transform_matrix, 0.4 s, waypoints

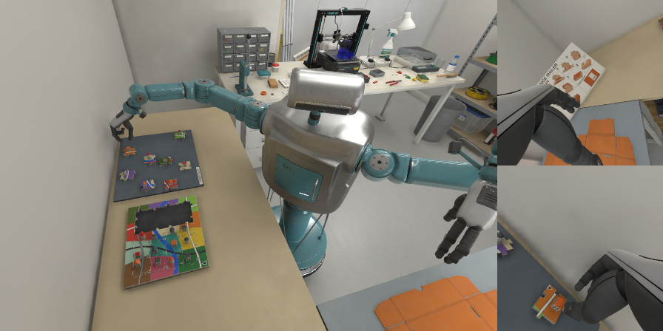R 437 -732 884, 0 0 -100, 84 -54 0, 13, tips 15 27 125, 15 66 126, 7 43 74. L 360 421 1127, 0 0 -100, -100 0 0, 96, tips 15 12 123, 21 -106 124, 4 -106 125. Base. Camera 863 223 1578, -62 -40 -68, -58 81 5
right matrix: 0.543 0.840 0.003 0.437 0.840 -0.543 -0.001 -0.732 0.001 0.003 -1.000 0.884; gripper: 0.013; thumb: 0.015 0.027 0.125; index: 0.015 0.066 0.126; middle: 0.007 0.043 0.074
left matrix: -0.001 -1.000 0.000 0.360 -1.000 0.001 -0.001 0.421 0.001 0.000 -1.000 1.127; gripper: 0.096; thumb: 0.015 0.012 0.123; index: 0.021 -0.106 0.124; middle: 0.004 -0.106 0.125
base: 0.000 0.000 0.000

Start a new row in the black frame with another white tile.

right matrix: 0.544 0.839 0.003 0.438 0.839 -0.544 -0.001 -0.732 0.001 0.003 -1.000 0.834; gripper: 0.012; middle: 0.007 0.043 0.073
